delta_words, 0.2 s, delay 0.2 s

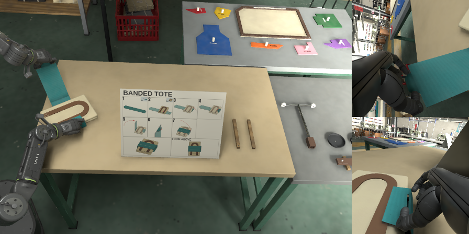R -378 1124 823, 0 79 61, 93 -22 28, 22, tips 15 15 90, 13 63 92, 5 37 62, -8 34 56, -18 33 50. L -528 986 1042, -27 87 40, -83 0 -56, 24, tips 13 -14 91, 13 -64 91, 5 -38 53, -8 -35 47, -18 -35 43. Base. Camera 1157, 5 79 62, 100 -6 0

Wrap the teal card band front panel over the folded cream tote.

R down 2 away 1 tipaway 0 open 2t498498500i499501499m500500500r500500500l500500500 L left 33 down 49 away 48 tipnear 16 tipright 11 close 15t501491498i501508497m500500500r500501501l500500500 B500500500
